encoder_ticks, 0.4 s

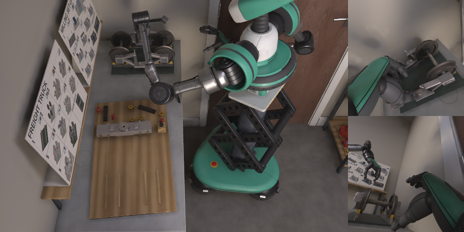R joints -29 34 -13 126 11 37 26, 363 -97 90, 70 69 -15, 29 -9 95, 96, tips 15 -12 123, 21 106 124, 4 106 125, -13 107 122, -28 104 102. L joints 64 43 -30 103 75 -93 -9, 522 177 209, 0 3 -100, -64 76 3, 24, tips 15 -20 124, 16 -73 125, 6 -44 74, -10 -41 66, -22 -39 60. Torso joints 253. Base. Camera -365 1139 1299, 37 -48 -79, -80 -60 -1
1712,2440,1900,3477,2172,2468,2339,96,15,-12,123,21,106,124,4,106,125,-13,107,122,-28,104,102,2778,2537,1705,3215,2901,991,1951,24,15,-20,124,16,-73,125,6,-44,74,-10,-41,66,-22,-39,60,253,0,0,2048

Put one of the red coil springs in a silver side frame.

1712,2440,1900,3478,2172,2467,2339,96,15,-12,123,21,106,124,4,106,125,-13,107,122,-28,104,102,2726,2600,1741,3238,2915,1023,1869,15,15,-26,124,15,-68,125,6,-44,75,-10,-41,66,-21,-39,59,253,0,0,2048
